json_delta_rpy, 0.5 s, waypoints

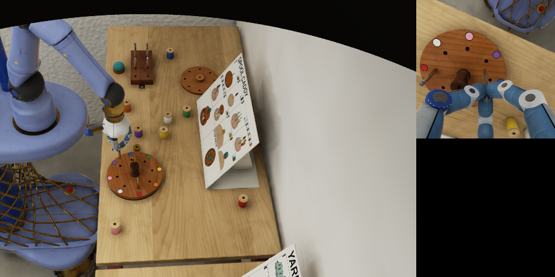R 350 -139 144, 1 1 -100, 11 99 1, 2, tips 0 -8 146, 8 5 146, -9 5 146. Base. Camera 482 -1202 1512, 10 62 -78, 100 -7 7

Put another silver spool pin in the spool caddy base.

{"arm": {"position": {"x": 16.5, "y": -81.6, "z": -24.5}, "rotation": {"roll": -0.6, "pitch": 0.2, "yaw": -2.1}, "grip": 0.00, "thumb": {"thumb_x": 0.0, "thumb_y": 9.8, "thumb_z": -5.6}, "index": {"index_x": -13.3, "index_y": -7.5, "index_z": -8.2}, "middle": {"middle_x": 13.0, "middle_y": -6.6, "middle_z": -7.9}}, "base": {"forward": 0.3, "left": 0.0, "turn_left": 0.0}}
